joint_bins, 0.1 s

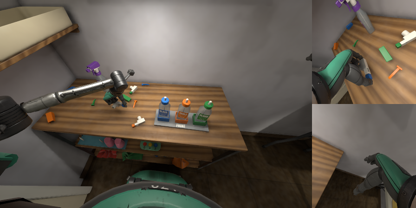R joints 68 88 -39 97 80 -77 18, 489 -498 351, 0 0 -100, 99 -17 0, 96, tips 15 -12 123, 21 106 124, 4 106 125, -13 107 122, -28 104 102. L joints 65 52 -76 105 43 -102 122, 484 270 72, -3 -9 -100, -32 -94 10, 50, tips 15 -3 125, 15 -93 127, 6 -44 63, -10 -41 57, -22 -42 52. Torso joints 258. Base. Camera 127 9 545, 62 8 -78, 11 -99 -1

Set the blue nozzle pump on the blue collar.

128 128 128 128 128 128 128 255 128 128 128 128 128 128 128 128 128 128 128 128 128 128 128 134 124 137 122 153 127 130 93 128 128 128 128 128 128 128 128 128 128 128 128 128 128 128 128 128 128 128
